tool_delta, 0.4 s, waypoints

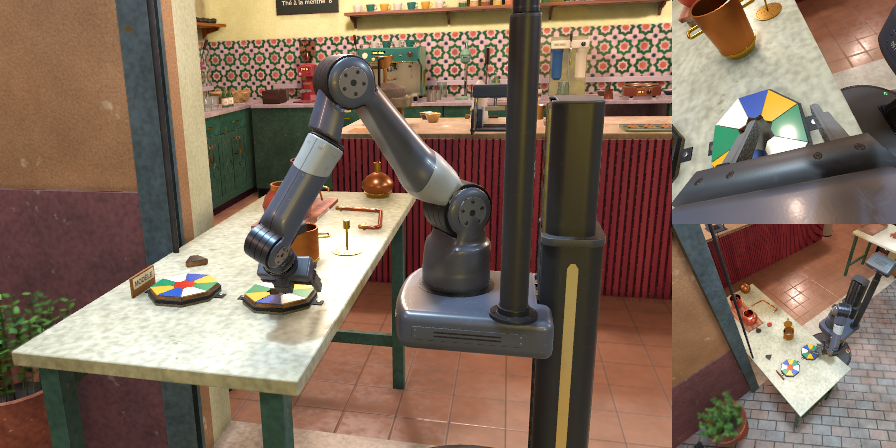R -97 495 1309, 20 64 74, 97 0 -26, 75. Base. Camera 1337, -1 26 96, 100 3 0

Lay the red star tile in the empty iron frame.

R560496484517486498500
